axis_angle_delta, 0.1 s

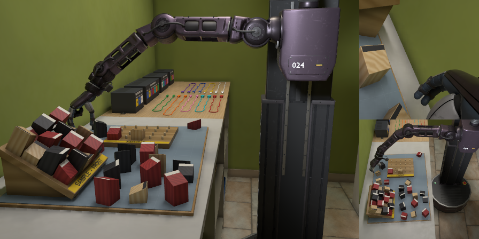R 196 -757 80, 0 0 -100, 61 -79 0, 51, tips 13 8 104, 20 71 105, 5 71 105, -8 34 55, -18 33 50. Base. Camera 1262 -177 393, -95 -20 -25, -20 98 -2

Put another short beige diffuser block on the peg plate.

position: 0.0 0.0 -2.4; rotation: 0.75 -0.24 -0.61 0.1; gripper: 5.1; thumb: 0.0 0.0 0.0; index: 0.0 0.1 0.0; middle: 0.0 0.1 0.0; ring: 0.0 0.0 0.0; little: 0.0 0.0 0.0
base: 0.0 0.0 0.0
